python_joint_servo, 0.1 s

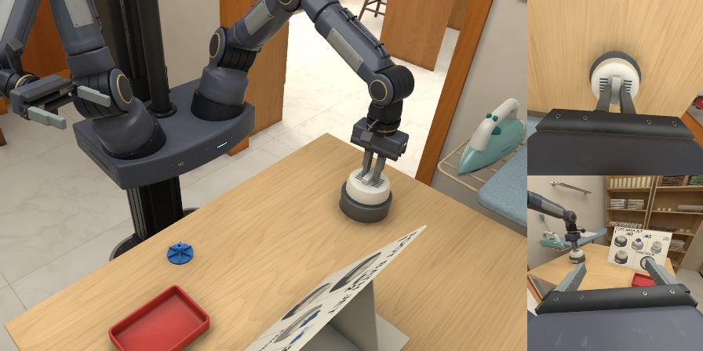R joints 42 -27 -40 139 60 86 38, 245 -318 1132, 91 40 -7, 40 -90 14, 110. L joints -19 51 -22 64 -3 69 105, 599 164 945, 0 0 -100, -99 -15 0, 16. Torso joints 499. Base. Camera 1019 -581 1591, -56 54 -63, 68 74 3
right.servo_j([0.742, -0.477, -0.695, 2.429, 1.044, 1.500, 0.655])
right.gripper.move(0.110)
left.servo_j([-0.336, 0.887, -0.386, 1.117, -0.056, 1.201, 1.825])
left.gripper.move(0.016)
torso.move(0.499)
base.move(0.000, 0.000, 0.000)

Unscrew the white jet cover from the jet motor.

left.servo_j([-0.335, 0.889, -0.386, 1.119, -0.056, 1.197, 1.825])
left.gripper.move(0.000)
